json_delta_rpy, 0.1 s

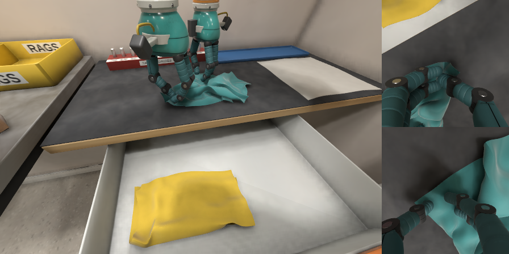R 563 -132 858, -1 -1 -100, -92 -39 1, 23, tips 0 -26 146, 12 6 147, -12 20 147. L 447 -24 870, -1 -1 -100, 49 87 -1, 0, tips 0 -2 142, 12 -12 144, -12 -12 144. Base. Head -12 48. Camera 184 -16 1041, 65 -14 -74, -21 -98 0

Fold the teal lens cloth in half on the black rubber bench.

{"right": {"position": {"x": 0.2, "y": -0.2, "z": 0.7}, "grip": 0.00, "thumb": {"thumb_x": 0.0, "thumb_y": 12.8, "thumb_z": -5.4}, "index": {"index_x": 0.0, "index_y": -9.3, "index_z": -5.3}, "middle": {"middle_x": 0.0, "middle_y": -9.9, "middle_z": -4.0}}}
